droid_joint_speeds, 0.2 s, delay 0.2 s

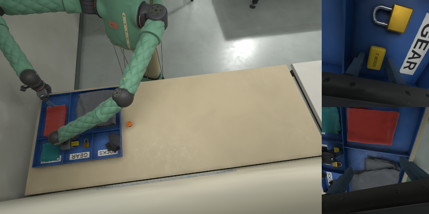R joints 111 53 -117 114 -90 70 -78, 742 -267 247, 15 2 -99, -67 -73 -11, 110. L joints 85 4 -110 54 -83 70 -13, 950 -96 19, 0 0 -100, 89 45 0, 52. Torso joints 718. Base. Camera 917 597 1237, -34 -15 -93, -35 94 -2

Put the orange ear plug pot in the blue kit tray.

[0.00, 0.00, 0.00, 0.00, 0.00, 0.00, 0.00, 0.00, 0.16, 0.06, 0.06, 0.16, 0.04, 0.12, 0.07, 0.45, 0.000, 0.000, 0.000, 0.00]
